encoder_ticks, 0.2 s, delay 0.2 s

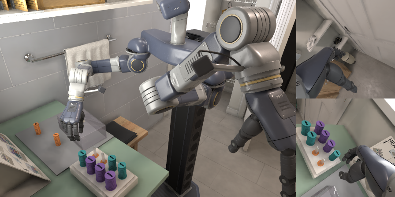R joints 43 79 -76 104 73 -69 16, 495 -79 155, 1 2 -100, 74 68 3, 32, tips 15 23 125, 24 71 126, 6 71 126, -10 40 66, -21 39 60. L joints 9 113 46 61 -90 -101 -4, 420 546 455, -1 0 -100, -26 -97 0, 96, tips 15 12 123, 21 -106 124, 4 -106 125, -13 -107 122, -28 -104 102. Torso joints 576. Base. Camera 725 605 736, -57 -64 -51, -76 65 3
2542,2946,1186,3227,2875,1264,2226,32,15,23,125,24,71,126,6,71,126,-10,40,66,-21,39,60,2149,3332,2572,2745,1029,894,1999,96,15,12,123,21,-106,124,4,-106,125,-13,-107,122,-28,-104,102,576,0,0,2048

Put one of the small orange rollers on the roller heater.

2665,2941,1201,3186,2881,1254,2188,32,15,23,125,24,70,126,6,71,126,-10,40,67,-21,39,60,2149,3333,2572,2743,1029,894,2000,96,15,12,123,21,-106,124,4,-106,125,-13,-107,122,-28,-104,102,575,0,0,2048
